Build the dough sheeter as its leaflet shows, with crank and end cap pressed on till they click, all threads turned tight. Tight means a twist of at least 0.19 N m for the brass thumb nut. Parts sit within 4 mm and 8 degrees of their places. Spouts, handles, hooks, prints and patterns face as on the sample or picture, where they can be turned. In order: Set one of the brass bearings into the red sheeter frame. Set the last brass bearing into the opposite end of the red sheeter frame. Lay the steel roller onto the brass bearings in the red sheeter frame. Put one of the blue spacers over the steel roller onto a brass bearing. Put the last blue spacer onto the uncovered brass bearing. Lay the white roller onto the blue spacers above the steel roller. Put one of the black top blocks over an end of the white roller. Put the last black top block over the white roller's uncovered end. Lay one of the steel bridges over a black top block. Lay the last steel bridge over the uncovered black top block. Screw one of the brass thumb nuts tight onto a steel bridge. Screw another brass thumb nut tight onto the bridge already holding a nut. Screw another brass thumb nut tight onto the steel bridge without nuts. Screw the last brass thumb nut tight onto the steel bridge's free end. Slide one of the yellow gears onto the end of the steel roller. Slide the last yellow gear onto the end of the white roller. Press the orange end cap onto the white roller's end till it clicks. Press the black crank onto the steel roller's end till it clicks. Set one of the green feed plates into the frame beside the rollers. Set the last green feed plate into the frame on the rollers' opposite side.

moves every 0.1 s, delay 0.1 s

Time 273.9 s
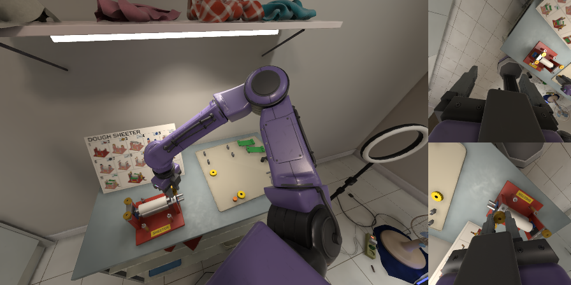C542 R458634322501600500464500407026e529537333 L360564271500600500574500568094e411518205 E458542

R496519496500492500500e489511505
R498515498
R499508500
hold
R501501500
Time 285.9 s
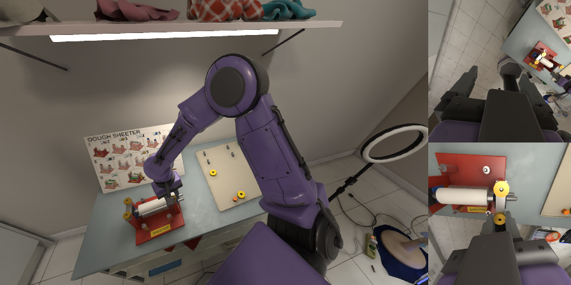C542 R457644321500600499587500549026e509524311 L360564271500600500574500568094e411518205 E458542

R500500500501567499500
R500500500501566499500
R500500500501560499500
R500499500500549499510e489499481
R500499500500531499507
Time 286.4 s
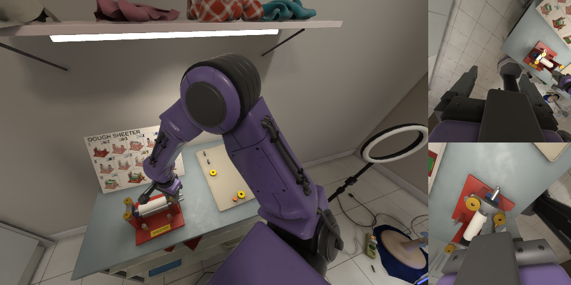C542 R457644321500600500588500453026e502522298 L360564271500600500574500568094e411518205 E458542

hold
hold
R500501500500500500500
hold
hold
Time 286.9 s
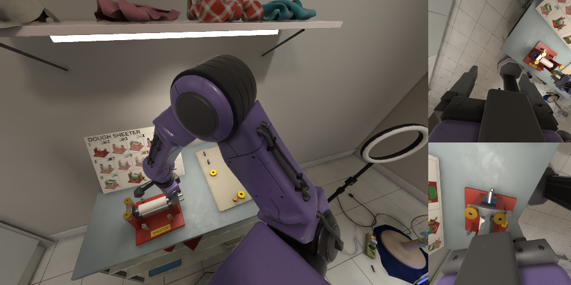C542 R457644321501600500572499430033e500522295 L360564271500600500574500568094e411518205 E458542

hold
R501499500500485500500
R501499500500469500500
R501500499500450500500
R500501500500440500500
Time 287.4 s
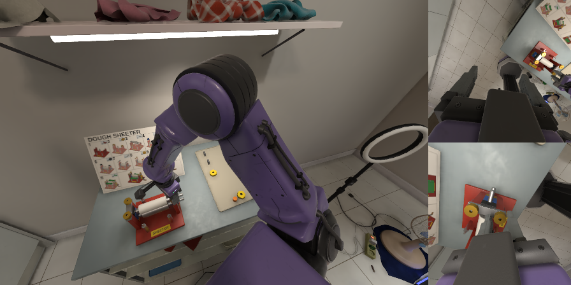C542 R457644321501600500581499442033e501522297 L360564271500600500574500568094e411518205 E458542

R500500500499434500500e517504530
R500500500499433500500
R500500500499433500500
R501500500500433500500
R500500500500433500500e519511532
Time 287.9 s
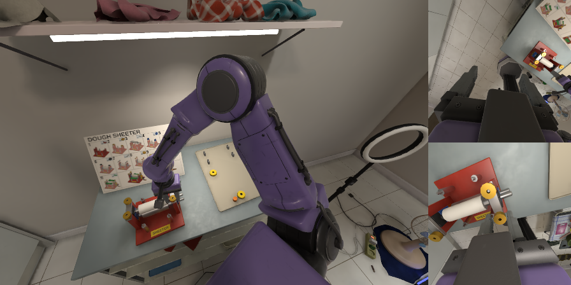C542 R457644321501600499594500534033e508523309 L360564271500600500574500568094e411518205 E458542

R500500500500432500500
R500500500499432500500
R500500501499432500500
R500500500500433500500
R500500500500433501500e518521527
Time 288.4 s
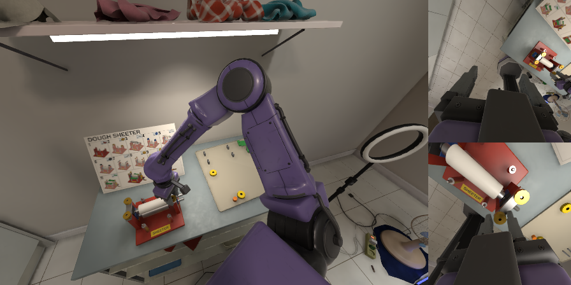C542 R457644321501600499508501600033e517531324 L360564271500600500574500568094e411518205 E458542

R501500499500433500500
R501500500499433500500
R500500500500432500500e515524522
R499500500499432500500
R499500500500432500500
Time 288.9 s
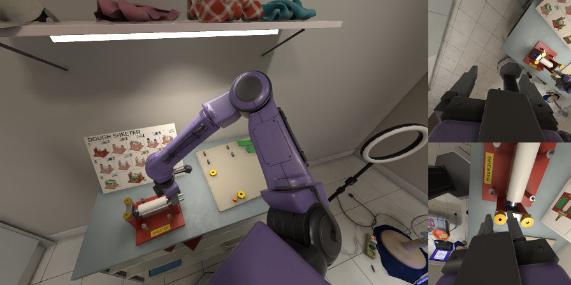C542 R457644321501600500425501567033e523539333 L360564271500600500574500568094e411518205 E458542

R500500500500433500500e512523516
R501500500500433501500
R501500500499433500500
R500500500499432500500e509522511
R499500500499432500500
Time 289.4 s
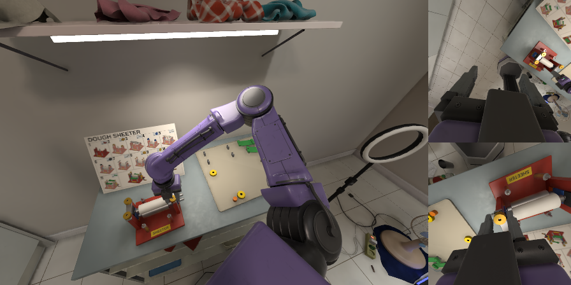C542 R457644321501600500408501461033e529551341 L360564271500600500574500568094e411518205 E458542

R499500499499432501500
R500500499500434501500e508521508
R500500499500440501500
R501500500500450500500
R500500500500469500500
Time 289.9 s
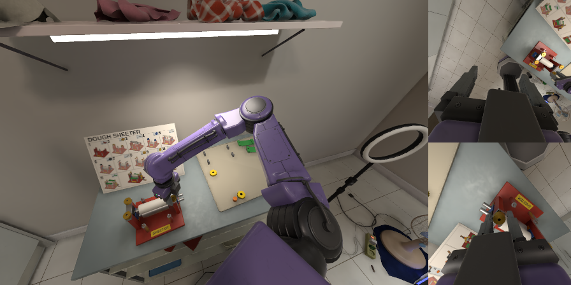C542 R457644321500600500474500403033e532558344 L360564271500600500574500568094e411518205 E458542

R500500500500485500500
hold
R500500500500500500467
hold
hold
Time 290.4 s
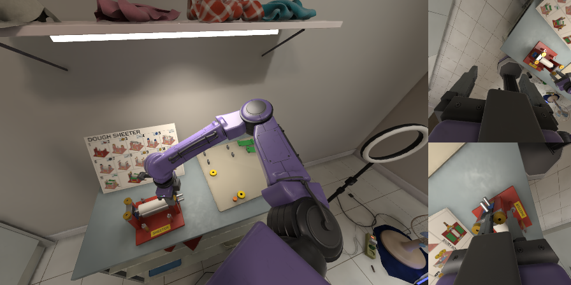C542 R457644321500600500502500400027e532560345 L360564271500600500574500568094e411518205 E458542

hold
hold
hold
R500500499500515500500
R500500499500531500500
R500500499500549500500e496488496
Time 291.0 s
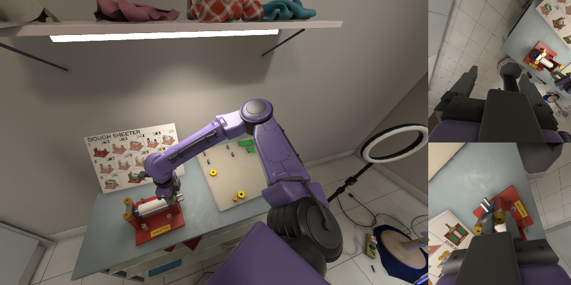C542 R457644321500600500487500401027e531558344 L360564271500600500574500568094e411518205 E458542

R500500499500559500500
R500500499500566500500
R500500499500568500500e493481492
R500500499500568500500
R500500499500568500500
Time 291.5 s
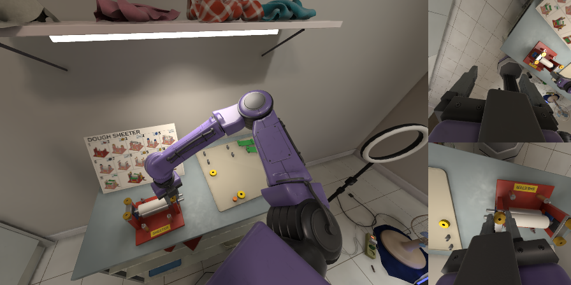C542 R457644321500600500417500445027e529552342 L360564271500600500574500568094e411518205 E458542

R500500499500568500500e490479488
R500500499500568499500
R500500499500568499500e489479486
R500500499500568499500
R500500499500568499500e486478482
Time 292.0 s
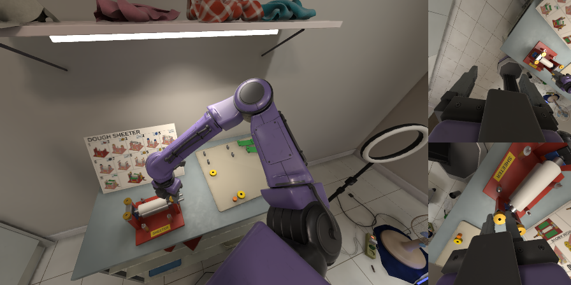C542 R457644321500600499415500552027e524541335 L360564271500600500574500568094e411518205 E458542

R500500499500568499500
R500500499500568499500
R500500499500568499500e482479475
R500500499500568499500
R500500499500568499500
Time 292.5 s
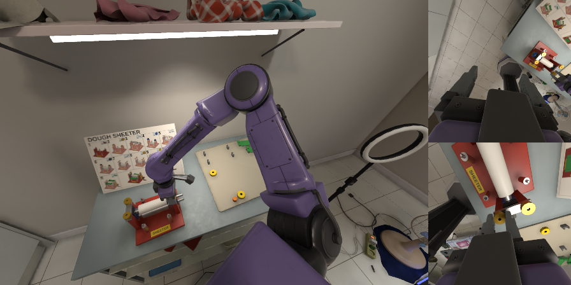C542 R457644321500600500491500600027e519533327 L360564271500600500574500568094e411518205 E458542

R500500500500568499500e481483471
R500500500500568499500
R500500500501567499500
R500500500501567500500e481489470
R500500500501567499500
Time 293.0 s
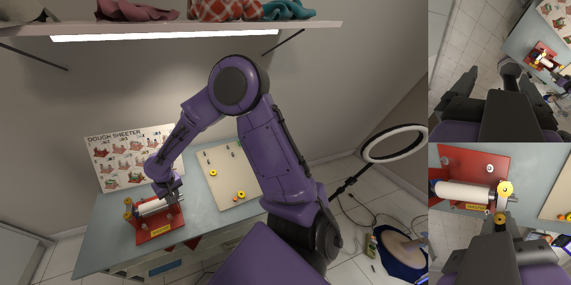C542 R457644321500600499587500550027e509524312 L360564271500600500574500568094e411518205 E458542

R500500500501568499500
R500500500501568499500
R500500500501566499500
R500500500501559499500e485499475
R500500500501549499510
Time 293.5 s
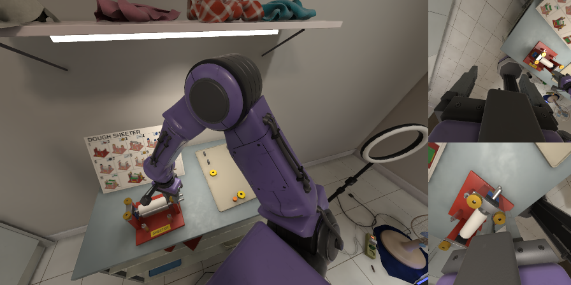C542 R457644321500600499588500453027e502522299 L360564271500600500574500568094e411518205 E458542

R500500500500531499507
R500500500500515499500
hold
hold
hold
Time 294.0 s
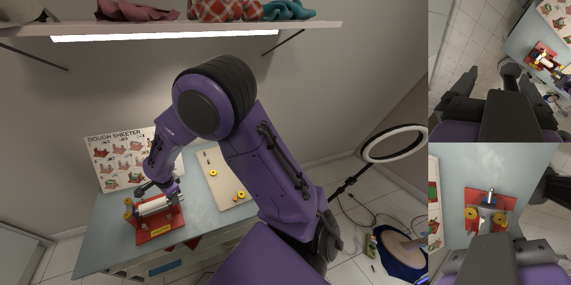C542 R457644321501600500572499430034e500522296 L360564271500600500574500568094e411518205 E458542

R501500500500484500500
R501500500500468500500
R501500500500450500500
R500500500500441500500
R500500500499435500500
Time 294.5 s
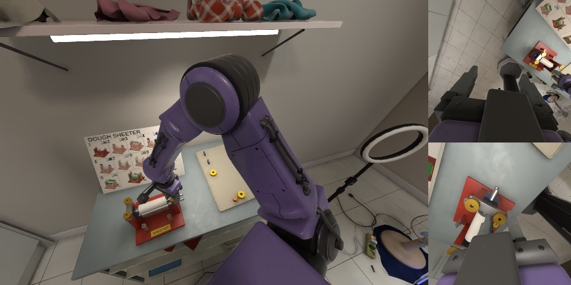C542 R457644321501600500596499473034e503522301 L360564271500600500574500568094e411518205 E458542

R500500500499433500500e518506532
R500500500499432500500
R500500500500432500500
R500500500500433500500
R500500500500433500500e520514532
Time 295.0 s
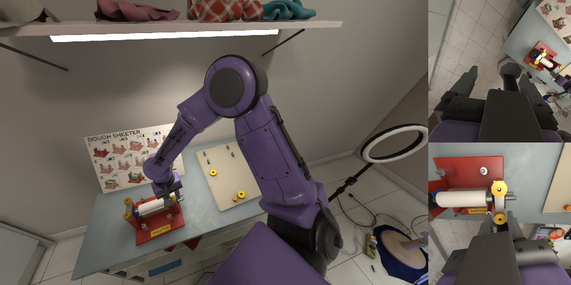C542 R457644321501600500572500569034e511525314 L360564271500600500574500568094e411518205 E458542

R500500500499433500500
R500500500499432500500
R501500501499433500500
R500500500500433501500
R500500500500433501500e517522525
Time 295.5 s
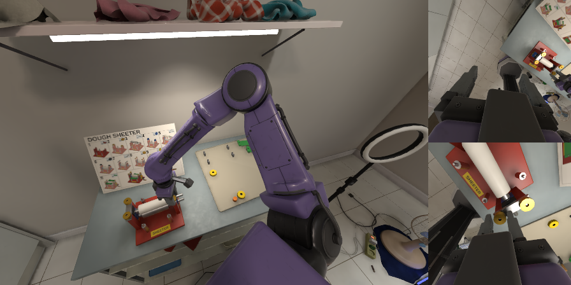C542 R457644321501600499488501599034e518532325 L360564271500600500574500568094e411518205 E458542

R500500499500432500500
R500500500500432500500
R500500500500432500500e514525519
R500500500499433500500
R500500500499433500500
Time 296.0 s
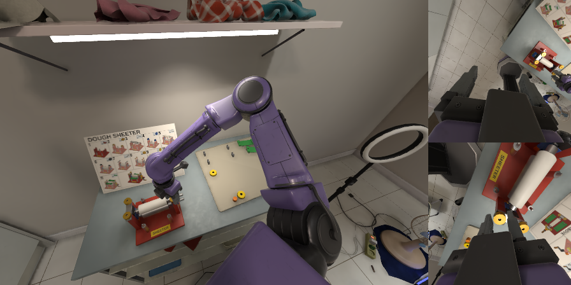C542 R457644321501600500409501540034e524541335 L360564271500600500574500568094e411518205 E458542

R500500500500433500500e510523514
R500500499500432501500
R500500499500432500500
R500500500499432500500e507521509
R500500500499432500500
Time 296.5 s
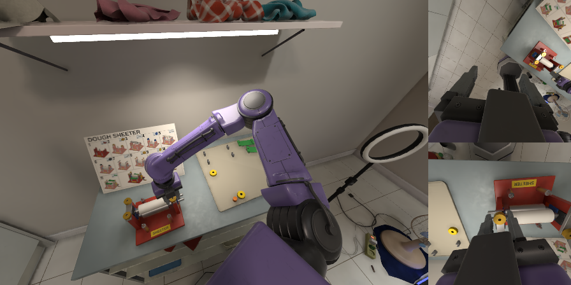C542 R457644321501600500418500442034e529551341 L360564271500600500574500568094e411518205 E458542

R500501500499434500500
R500500500500440501500e506517506
R500500499500450501500
R500500499500469501500
R500500499500485500500
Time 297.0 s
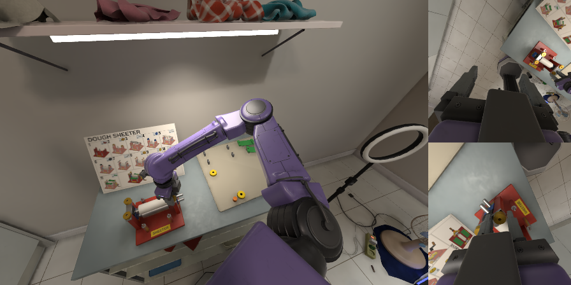C542 R457644321500600500499500400034e532560345 L360564271500600500574500568094e411518205 E458542

R500500500
R500500500500500500467
hold
hold
hold
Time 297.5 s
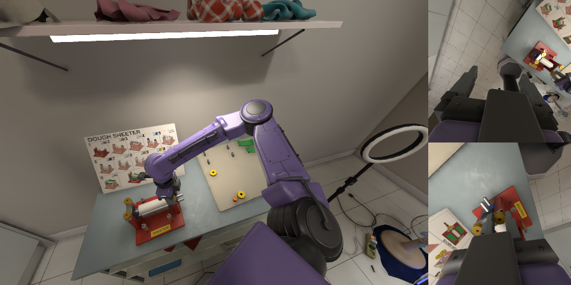C542 R457644321500600500502500400026e532560344 L360564271500600500574500568094e411518205 E458542

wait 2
R500500499500514500500
R500500499500530500500e498494498
R500500499500548500500
R500500499500558500500
R501500499500565500500e494482493
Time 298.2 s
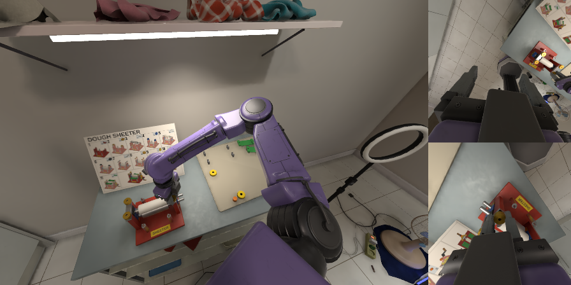C542 R457644321500600500465500406026e531558344 L360564271500600500574500568094e411518205 E458542

R501500499500567500500
R501500499500567500500
R500500499500567500500e491480490
R500500499500567500500
R500500499500567500500e490480488
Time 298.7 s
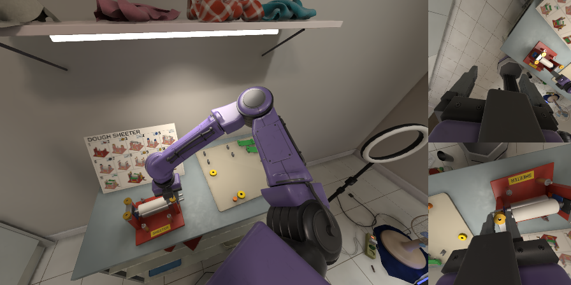C542 R457644321500600500401500489026e528548339 L360564271500600500574500568094e411518205 E458542

R500500499500567499500
R500500499500567499500e489479486
R500500499500566499500
R500500499500566499500
R500500499500566499500e484477478
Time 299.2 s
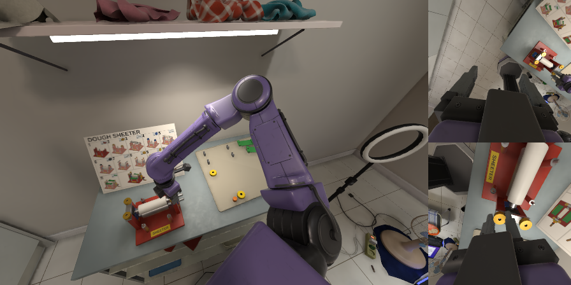C542 R457644321500600500438500578026e522538333 L360564271500600500574500568094e411518205 E458542

R500500499500567499500
R500500499500566499500e483480476
R500500499500566499500
R500500499500566499500
R500500500500566500500e482484472
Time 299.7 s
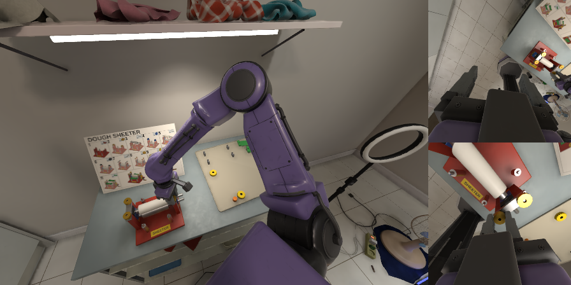C542 R457644321500600499524500597026e517531324 L360564271500600500574500568094e411518205 E458542

R500500500501566500500
R500500500501565500500
R500500500501559499500e484491474
R500500500501548499500
R500500500501530499500
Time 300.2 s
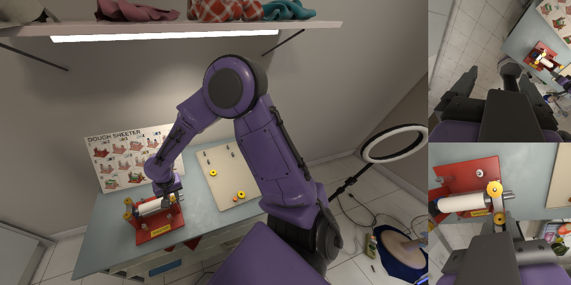C542 R457644321500600499594500535026e509524312 L360564271500600500574500568094e411518205 E458542

R500500500501514499500
hold
hold
hold
R500500500500510499500
R500500500500521499500
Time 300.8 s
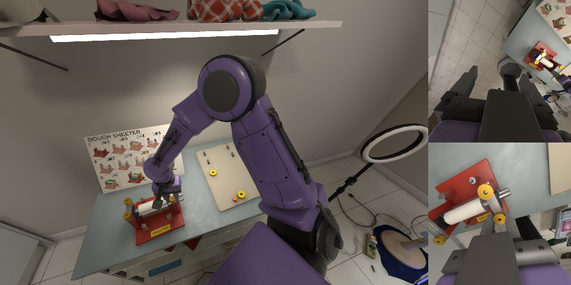C542 R457644321500600500599500517026e507523308 L360564271500600500574500568094e411518205 E458542

R500500500500530499500
R500500500501530499500
R500500500501521499500
hold
hold
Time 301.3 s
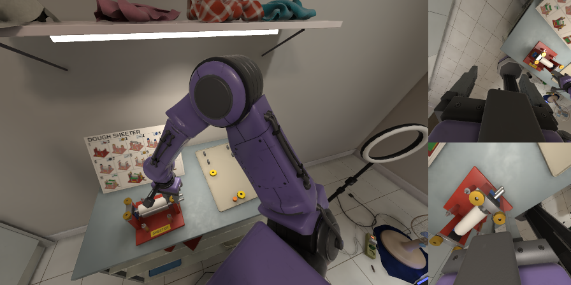C542 R457644321500600500598500479026e504522303 L360564271500600500574500568094e411518205 E458542

hold
R500500500500510500500
R500500500500521500500
R500500500500530500500
R500500500500530500500
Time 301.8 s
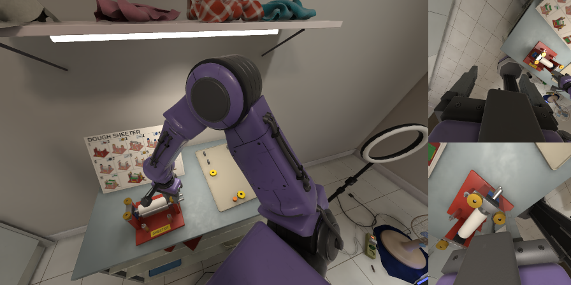C542 R457644321500600500595500469026e503522302 L360564271500600500574500568094e411518205 E458542

R500500500500521499500
hold
hold
hold
R500500500500511500500
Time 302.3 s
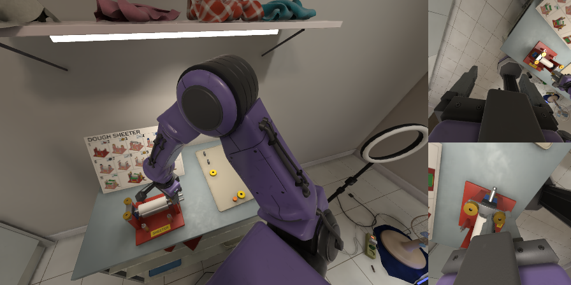C542 R457644321500600500583500444026e501522298 L360564271500600500574500568094e411518205 E458542

R500500500500521500500
R500500500500530500500e495500491
R500500500500529500500
R500500500500521500500
hold
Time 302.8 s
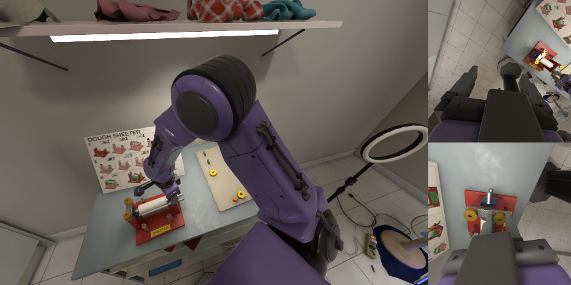C542 R457644321500600500560500420026e499522295 L360564271500600500574500568094e411518205 E458542

hold
hold
R500500500500501499510
R500500500500501499507
hold
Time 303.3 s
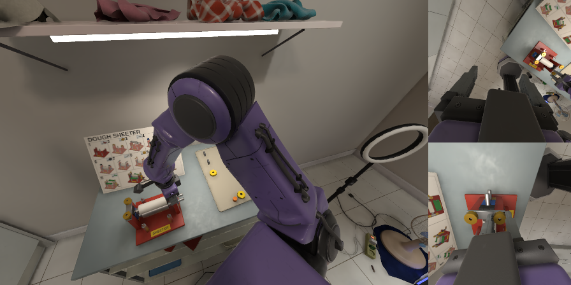C542 R457644321500600500556499417036e499522294 L360564271500600500574500568094e411518205 E458542

hold
hold
hold
R501494500
R501487501500499501500
R503478504499494501500
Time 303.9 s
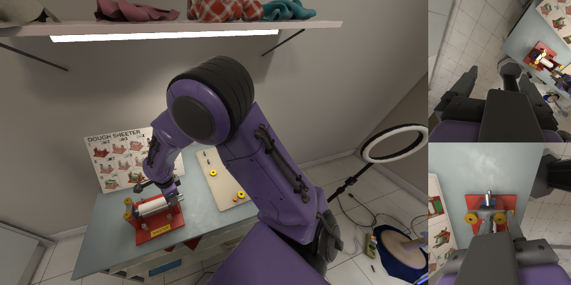C542 R457643321501600500556499417033e500521294 L360564271500600500574500568094e411518205 E458542

R507474509498488501500
R513480517495478502500
R519489525493469502500
R525498532490459503500
R529502538489451502500
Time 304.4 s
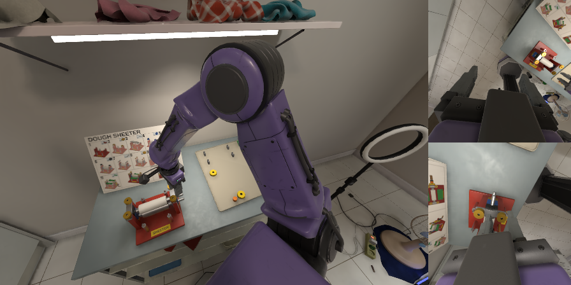C542 R462635328499600494577497436033e509518301 L360564271500600500574500568094e411518205 E458542

R533505541488447502500e541524561
R535507542488445501500e536530555
R536508542488446500500e529533548
R537509543488445498500e519534539
R536511544488445496500e511535532
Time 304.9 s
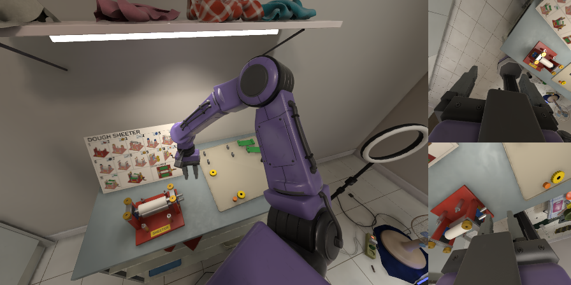C542 R478638347511597476598494521033e527531329 L360564271500600500574500568094e411518205 E458542

R537513545489445495500
R536514545489445494500
R536515546490446493530
R533519543491449492500
R530525539493454492500e494529513
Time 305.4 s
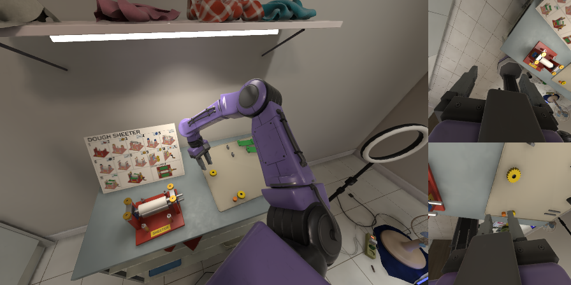C542 R494645367538590481551497586063e528545338 L360564271500600500574500568094e411518205 E458542

R522534531495464494500e494530512
R515541522497473496500e492530510
R508542513499484498500e490529508
R503538506500491499500
R499528502
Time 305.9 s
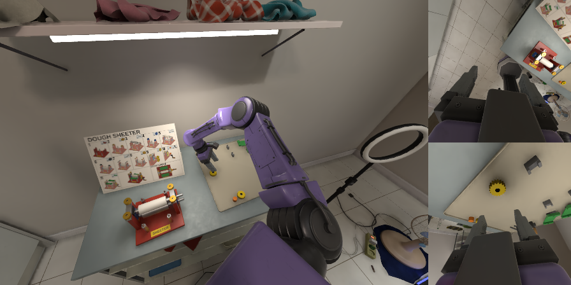C542 R502660377549587492515501599063e525556342 L360564271500600500574500568094e411518205 E458542

R498518500
R498509500
hold
hold
hold
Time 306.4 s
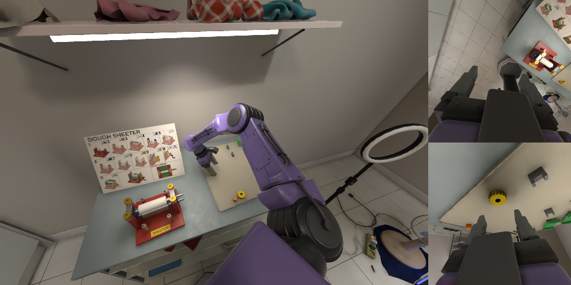C542 R501666377550587493513500599063e523562343 L360564271500600500574500568094e411518205 E458542

R499505500
R499511500
R499520500
R499524501
R499522501
R499516501
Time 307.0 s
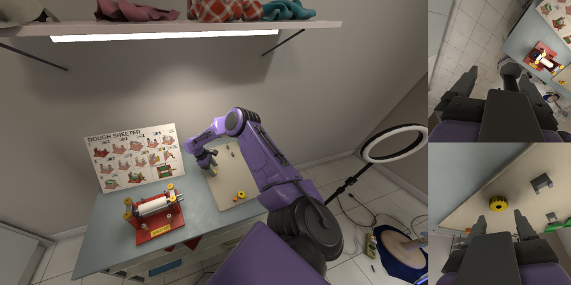C542 R501672377550587493513500599063e521566343 L360564271500600500574500568094e411518205 E458542

R499508500
hold
hold
hold
hold
R500500500500500500460
